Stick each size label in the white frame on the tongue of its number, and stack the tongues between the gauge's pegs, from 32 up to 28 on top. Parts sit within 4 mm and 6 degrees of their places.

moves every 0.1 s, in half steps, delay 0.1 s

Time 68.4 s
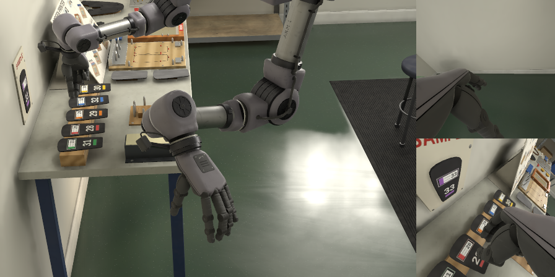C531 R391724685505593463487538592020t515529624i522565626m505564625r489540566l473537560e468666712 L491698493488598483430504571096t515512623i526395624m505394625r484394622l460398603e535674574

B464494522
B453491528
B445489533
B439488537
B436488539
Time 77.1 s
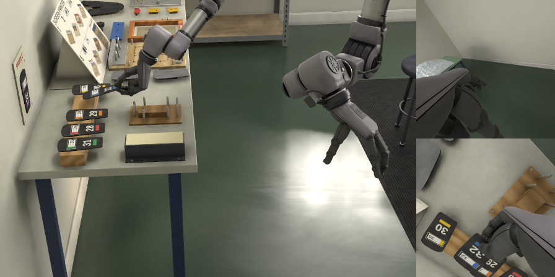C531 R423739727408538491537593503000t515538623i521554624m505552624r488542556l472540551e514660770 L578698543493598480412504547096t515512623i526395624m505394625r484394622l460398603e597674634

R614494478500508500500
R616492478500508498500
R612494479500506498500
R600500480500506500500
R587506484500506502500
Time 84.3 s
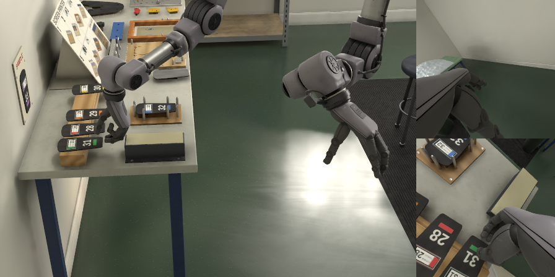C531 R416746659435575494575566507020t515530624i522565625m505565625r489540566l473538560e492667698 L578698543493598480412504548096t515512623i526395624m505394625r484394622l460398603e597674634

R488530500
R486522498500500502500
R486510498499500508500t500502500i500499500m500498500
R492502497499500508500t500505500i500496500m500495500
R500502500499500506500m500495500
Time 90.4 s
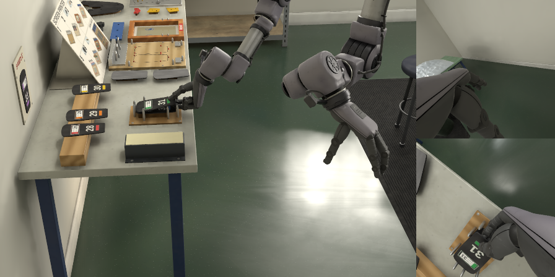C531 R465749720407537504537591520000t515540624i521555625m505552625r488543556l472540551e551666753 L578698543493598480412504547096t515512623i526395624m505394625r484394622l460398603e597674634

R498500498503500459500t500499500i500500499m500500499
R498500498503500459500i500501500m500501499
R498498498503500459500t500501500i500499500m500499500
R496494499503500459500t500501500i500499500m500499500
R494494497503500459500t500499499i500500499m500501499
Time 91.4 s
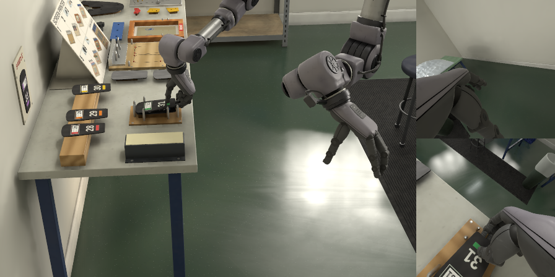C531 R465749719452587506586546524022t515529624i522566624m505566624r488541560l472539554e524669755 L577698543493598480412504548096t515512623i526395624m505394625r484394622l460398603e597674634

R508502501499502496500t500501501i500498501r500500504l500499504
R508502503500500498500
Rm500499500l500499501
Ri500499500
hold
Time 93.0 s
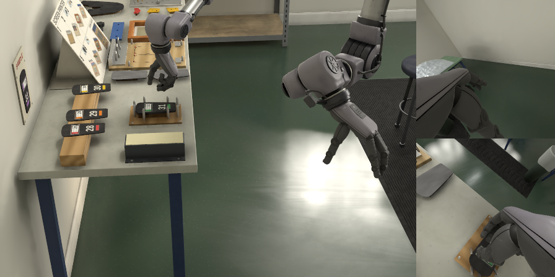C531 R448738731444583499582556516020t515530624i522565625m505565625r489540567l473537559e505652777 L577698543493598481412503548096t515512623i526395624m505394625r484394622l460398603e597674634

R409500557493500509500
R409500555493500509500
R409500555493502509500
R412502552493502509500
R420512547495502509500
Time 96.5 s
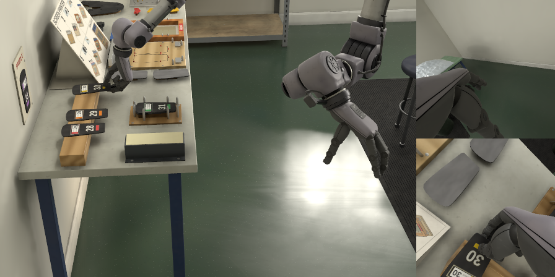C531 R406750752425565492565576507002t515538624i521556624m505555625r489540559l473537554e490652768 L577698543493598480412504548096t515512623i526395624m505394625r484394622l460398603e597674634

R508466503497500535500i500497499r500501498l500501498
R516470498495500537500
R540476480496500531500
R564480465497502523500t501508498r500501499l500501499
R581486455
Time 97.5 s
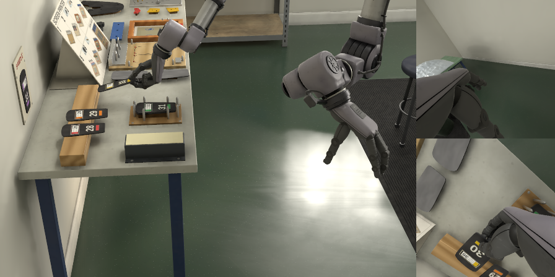C531 R433738738407537494537593503000t515540624i521555624m505553624r488543556l472540551e519653779 L578698543493598480412504547096t515512623i526395624m505394625r484394622l460398603e597674634

R595494445500504498500
R597496444500504498500
R590496447500504500500
R580500453500504500500
R554512468500502502500
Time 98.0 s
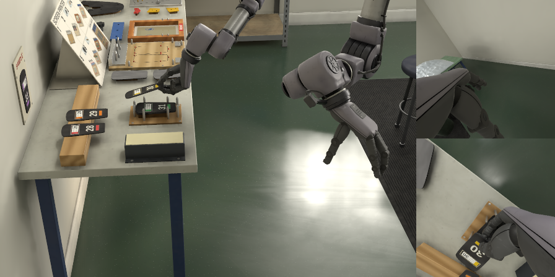C531 R458737724408539497538592501000t515540624i521555624m505553624r488543556l472540551e545659769 L577698543493598480412504547096t515512623i526395624m505394625r484394622l460398603e597674634

R526520484499500506500
R509516495
hold
hold
hold
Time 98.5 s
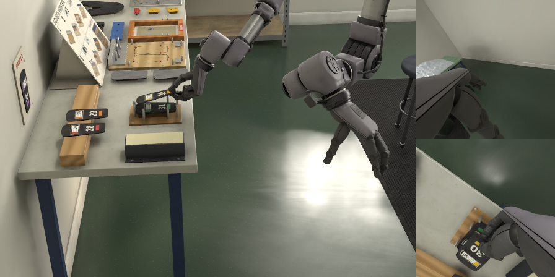C531 R466740719407536498536593501000t515540624i521555624m505553624r488543556l472540551e554660762 L578698543493598480412504547096t515512623i526395624m505394625r484394622l460398603e597674634

hold
hold
R500504500506502501500
R498508500510502503500
R498514500517504504500
R496518501523504503500
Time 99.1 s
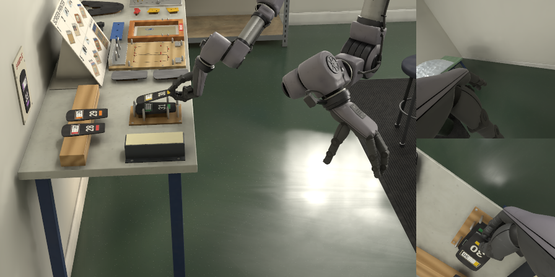C531 R466740719406535500535593504000t515540624i521555624m505553624r488543556l472540551e554661760 L578698543493598480412504547096t515512623i526395624m505394625r484394622l460398603e597674634

R500522498518504502500
R500524498510502503500
R500526502
R500524502
R498514500500500486500
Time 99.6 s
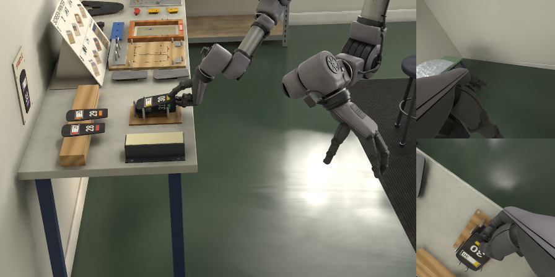C531 R465746720406532507533593515000t515540624i521555624m505553624r488543556l472540551e552666753 L578698543493598480412504547096t515512623i526395624m505394625r484394622l460398603e597674634

R498504500502500469500t500507498m500498500
R498498500503500461500t500502500i500499500m500499500
R498498500503502459500t500499500i500500499m500501500
R500498498503502459500i500501500
R497498496503500459500t500502499i500499499m500499499
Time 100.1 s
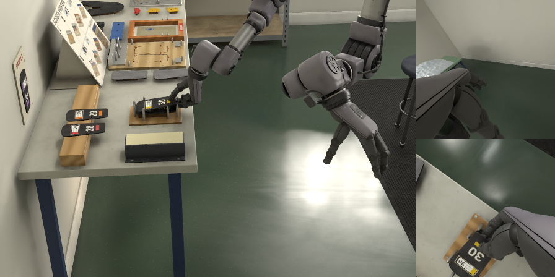C531 R465748720416554508554582516001t515539624i521556625m505554625r488543556l472540551e547667754 L578698543493598480412504548096t515512623i526395624m505394625r484394622l460398603e597674634

R496496499503500459500t500501500i500499500
R492496499503500459500t500499500i500500499m500501500
R492496499502500457500t500495500i500504500m500505500
R492498499503502461500t500490500i501509500m500512500r500498504l500498504
R494500499504502467500t499485500i501513500m500516499r500499505l500499504
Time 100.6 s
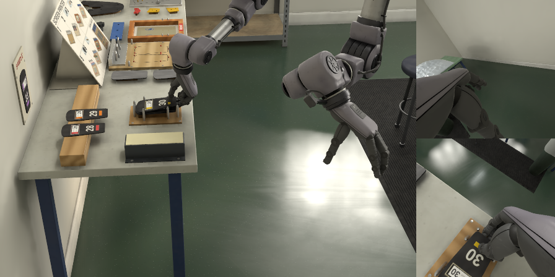C531 R465748719440580508580558518006t516537624i522560625m505556625r488543556l472540551e531669756 L577698543493598480412504548096t515512623i526395624m505394625r484394622l460398603e597674634

R498502498503500477500t500487500m500510500r500499505l500499504
R504502499500500488500t500495500i500503500m500503500r500499506l500499504
R510502503t500501500i500498500l500499504
Rr500499504l500499503
hold
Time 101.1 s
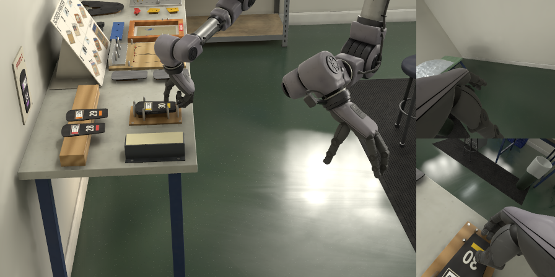C531 R466749719455589510589543518031t515524624i523570625m505569625r489540564l473538558e522669755 L577698543493598480412504547096t515512623i526395624m505394625r484394622l460398603e597674634

hold
R502486500498500502500
R502470500497500506500t500504500i500497500m500496500
R494450499491500511500
R477442495488500516500i500497500
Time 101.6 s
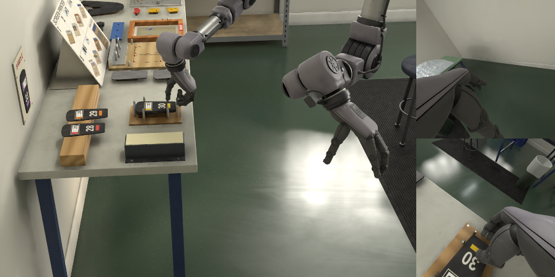C531 R467746719454588509588544518027t515526624i522568625m505568625r489540566l473538559e524668757 L577698543493598480412504548096t515512623i526395624m505394625r484394622l460398603e597674634

R444458487488500516500i500501500m500500501
R414484477492500513500t500505499i500498500m500498500r500500498l500500499
R397498472491500511500t500500501m500499500r500500501l500500501
R397500472491500509500t500501500i500499500r500500501l500500501
R398500474491498509500t501505499i500498500m500497499r500500499l500500499
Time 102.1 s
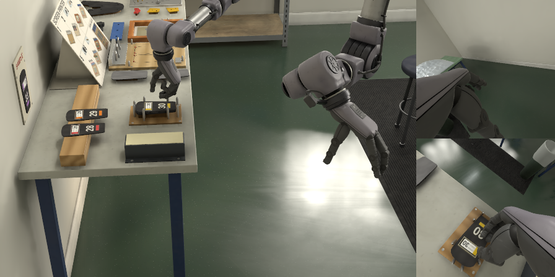C531 R451738715443582501582556513018t515531624i522565625m505564625r489540565l473538559e513665761 L577698543493598480412504547096t515512623i526395624m505394625r484394622l460398603e597674634

R399500473493498511500t500499500i500500501m500501500r500501500l500499500
R398502474493500511500r500500501l500499500
R399504473491500511500m500502501r500500501l500500501
R414512477493500509500
R433522483495500507500
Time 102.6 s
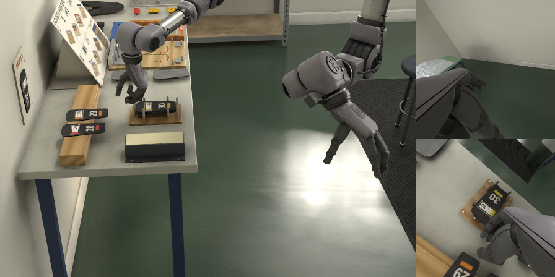C531 R423738708436577495576564509019t515530624i522565626m505564625r489540566l473537559e497665751 L577698543493598480412504547096t515512623i526395624m505394625r484394622l460398603e597674634

R462530489497498505500
R485530496
R500520500
R502508500
hold
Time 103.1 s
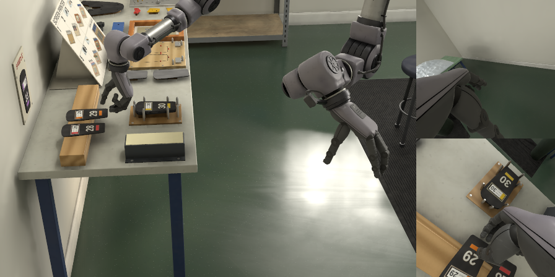C531 R414744705434574493574567508020t515529624i522565626m505565626r489540566l473538560e492667742 L578698543493598480412504547096t515512623i526395624m505394625r484394622l460398603e597674634

hold
R500510500
R500520500
R496528501500502500500
R492530499
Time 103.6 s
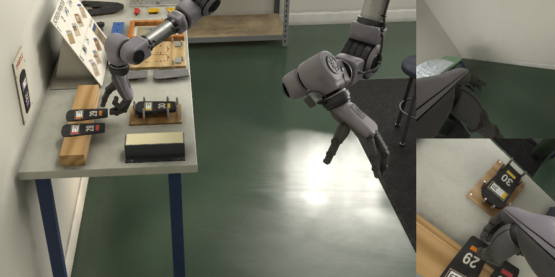C531 R414747705434574493574567508020t515529624i522565626m505565626r489540566l473538560e493667741 L577698543493598480412504547096t515512623i526395624m505394625r484394622l460398603e597674634

R486522498
R481510496t500502500i500496500m500498500
R486502500500500502500t500505500i499493500m500494500
R496500501501500504500t500505500
R502500502501500504500t500505500i499493499m500494500
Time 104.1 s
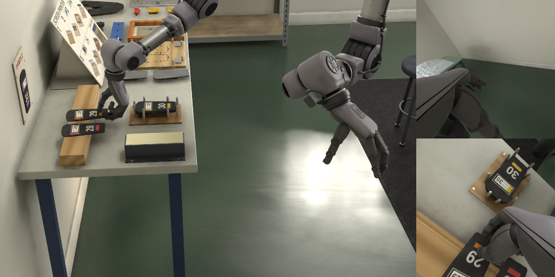C531 R410751705433574493573567507013t515532624i522560626m505561626r489540566l473538560e490668735 L577698543493598480412504548096t515512623i526395624m505394625r484394622l460398603e597674634

R502502500499500506500t500505500i499493499m500494500
Rt500499500i500498500m500494500
R502500500499500504500t500500499i500499499m500494499
R502500500499500506500t501506499i500496499m500499499
R502502500499500508500t501512497i500494498m500499498r500500498l500500498
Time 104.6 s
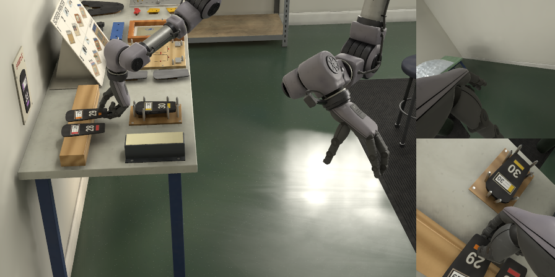C531 R410751705430571493570571507007t515532625i521556625m505553626r489540566l473538560e492668736 L577698543493598480412504547096t515512623i526395624m505394625r484394622l460398603e597674634

Rt502516496i499493498m500497498r500500497
R500500500500500502500r500500497l500500497
Rm500495498r500500497
Rt501512496i499492497r500500497l500500498
R502500500500500500500r500500497l500500498
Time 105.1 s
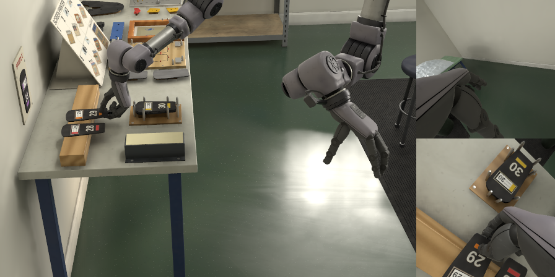C531 R410751705427568493568573507004t515536625i521555626m505554625r489540562l473538556e494669737 L577698543493598480412504547096t515512623i526395624m505394625r484394622l460398603e597674634

R502496500501500504500r500500497l500500498
R502490500499500510500
R502478502499500520500i499494498m500496498r500501497l500501498
R504470501498500529500
R508468501497500535500
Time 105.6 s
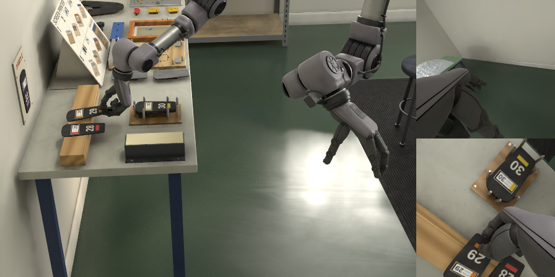C531 R410747705420560493560580506000t514537624i521553625m505553625r488541558l473538554e497669740 L577698543493598480412504548096t515512623i526395624m505394625r484394622l460398603e597674634

R516468502495500537500r500501499l500501498
R542472508496500531500
R567478517497500523500
R590486524500502512500
R602490526501504504500
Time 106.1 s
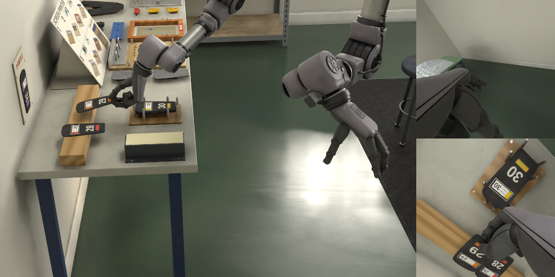C531 R420739707408538492537593503000t514538624i521552625m505552624r488542556l472539551e512670751 L577698543493598480412504547096t515512623i526395624m505394625r484394622l460398603e597674634

R607492528500506500500
R607494528
R607494528500504498500
R607494528500504498500
R601494527500504498500
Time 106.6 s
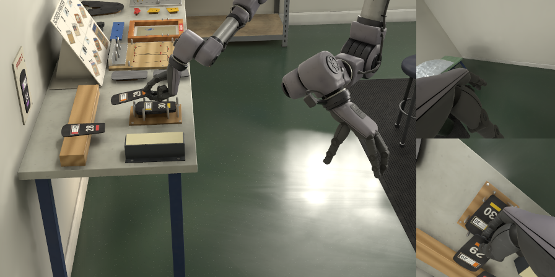C531 R448737715408538496538592502000t514538624i521552625m505552624r488542556l472539551e535666761 L578698543493598480412504547096t515512623i526395624m505394625r484394622l460398603e597674634

R592496526500504500500
R567506517501504504500
R537514507501502506500
R512512502
R502506502
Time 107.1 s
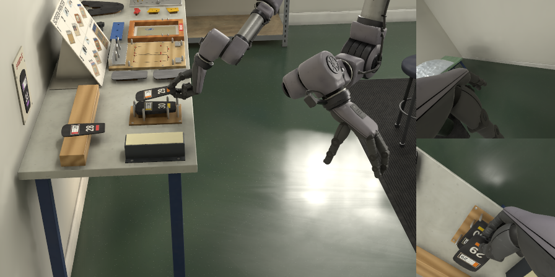C531 R466738719407536498536593501000t514538624i521552625m505552624r488542556l472539551e554660762 L578698543493598480412504547096t515512623i526395624m505394625r484394622l460398603e597674634

hold
hold
R498512500502502498500
R494522503505504495500
R494528503506504497500
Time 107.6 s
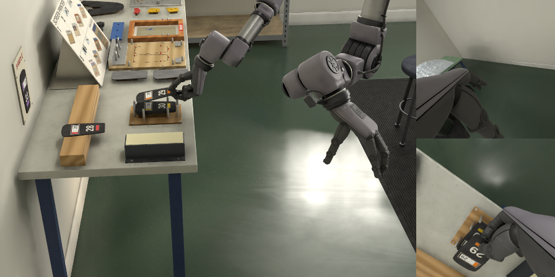C531 R465740720407537499537593502000t514538624i521552625m505552624r488542556l472539551e554661761 L578698543493598480412504547096t515512623i526395624m505394625r484394622l460398603e597674634

R498530500
R502528500i500495498m500498500r500501499l500501499
R500524500
R498512502502500486500
R496500503502502469500t501508498i500497499
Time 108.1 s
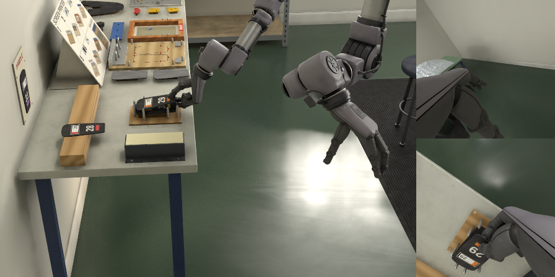C531 R465747720408539502539592503000t514538624i521552624m505552625r488543556l472540550e551664758 L578698543493598480412504547096t515512623i526395624m505394625r484394622l460398603e597674634

R496496499501500462500t500503500i500499500m500499500
R498498498503500459500t500500499i500500499m500500499
R500498500503500459500t500500499i500500499m500501500
R498496498503500459500t500502499i500498499m500499499
R496496499503500459500t500502500i500498500m500499500
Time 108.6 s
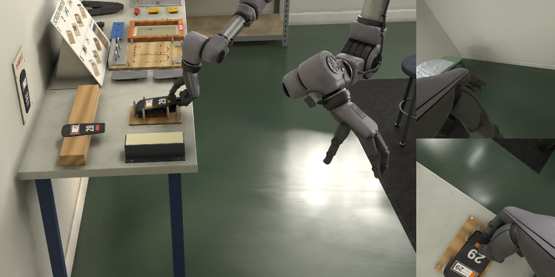C531 R465748720426567503567574505003t514536624i521554624m505554625r488543555l472540550e541665761 L578698543493598480412504548096t515512623i526395624m505394625r484394622l460398603e597674634

R494496499503500459500t500498500i500501500m500502500
R492496499503500459500t500495500i501506500m500508500r500499502l500499502
R492498499503500459500t501490500i501511499m500514499r500498506l501498505
R494500501504500467500t501486500i501514499m500514500r500497507l501498506
R498502500503500477500t501490500m500508500r500498506l500498505
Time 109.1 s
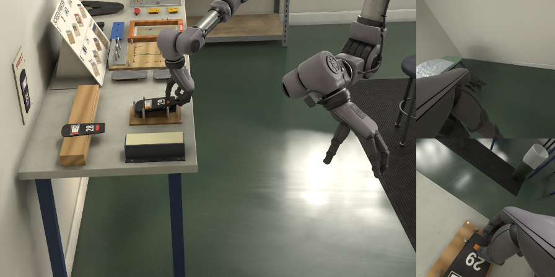C531 R465748720453588504588546507019t515529624i522563625m505564625r488541559l473538554e522665763 L577698543493598480412504548096t515512623i526395624m505394625r484394622l460398603e597674634

R506502501502502488500t500498500i500504501r500499505l500499504
R508502501t500503500i500499501m500499500l500500503
hold
hold
hold
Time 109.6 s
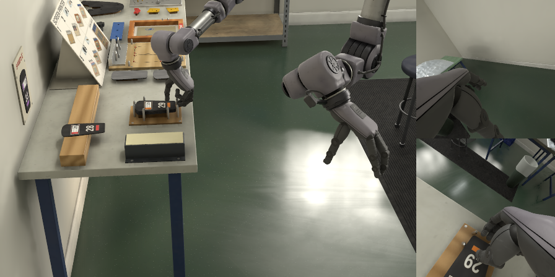C531 R466748720460592505592539507028t515525624i522569625m505568625r489540566l473538559e517665762 L578698543493598480412504547096t515512623i526395624m505394625r484394622l460398603e597674634

R502486500498498502500t500501500i500498500m500499500
R502472500497498506500t500504500i500496500m500496500
R495456495496498513500i500498500m500499500
R484448484494496519500t499500500i500499500
R457462463494496517500t500499500i500499500m500501500
